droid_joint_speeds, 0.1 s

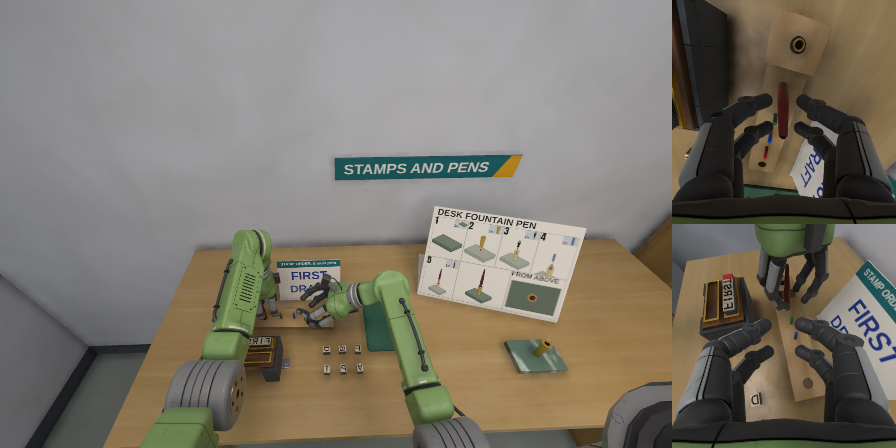R joints -1 -16 57 57 80 -94 46, 551 1 127, 27 77 -57, 94 -34 0, 25, tips 18 -21 147, 18 20 147, -18 21 147, -18 -21 147. L joints -9 24 31 46 136 124 -30, 609 115 74, 0 0 -100, 100 8 1, 26, tips 18 21 147, 18 -21 146, -18 -20 146, -18 21 146. Torso joints 795. Base. Camera 118 -13 800, 75 -11 -66, -15 -99 0

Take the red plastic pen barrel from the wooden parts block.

[0.00, 0.00, 0.00, 0.00, 0.00, 0.00, 0.00, 0.80, 0.000, 0.000, 0.000, 0.000, 0.000, 0.000, 0.000, 0.000, 0.000, 0.000, 0.000, 0.000, 0.00, 0.01, -0.02, 0.00, 0.01, -0.02, 0.01, 0.79, 0.000, 0.000, 0.000, 0.000, 0.000, 0.000, 0.000, 0.000, 0.000, 0.000, 0.000, 0.000, 0.000, 0.000, 0.000, 0.00]
